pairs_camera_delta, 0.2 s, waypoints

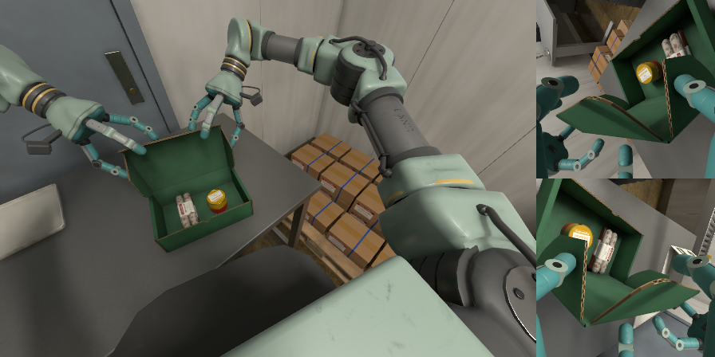R -145 -112 486, -38 92 12, -74 -23 -63, 107, tips 0 -64 146, 52 30 147, -53 31 147. L -290 -58 433, 72 51 47, -64 75 18, 107, tips 0 63 147, 53 -30 147, -53 -31 146. Base. Camera 529, 0 -66 -75

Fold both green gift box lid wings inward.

R: position x=+3 y=-3 z=-3 rotation rx=-8.5 ry=-9.1 rz=-1.3 grip=-1 thumb thumb_x=+0 thumb_y=+3 thumb_z=+0 index index_x=+0 index_y=+0 index_z=+0 middle middle_x=+0 middle_y=-1 middle_z=+0 | L: position x=-3 y=-2 z=-6 rotation rx=-0.6 ry=+13.2 rz=-1.0 grip=-2 thumb thumb_x=+0 thumb_y=-4 thumb_z=+0 index index_x=+0 index_y=+0 index_z=+0 middle middle_x=+0 middle_y=+0 middle_z=+0 | base forward=+0 left=+0 turn_left=+0.0
